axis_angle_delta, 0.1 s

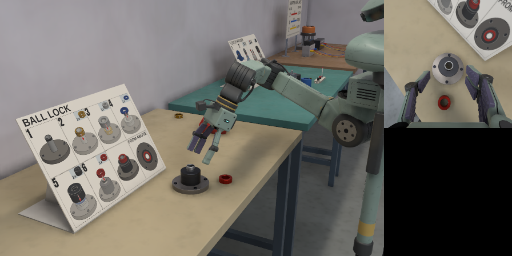R 496 427 961, 23 41 -88, 91 -42 4, 77. Base. Camera -257 1260 1423, 65 -69 -32, -73 -69 0

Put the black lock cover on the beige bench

position: 0.9 1.4 -1.1; rotation: 0.71 -0.20 -0.68 8.6
base: 0.0 0.0 0.0
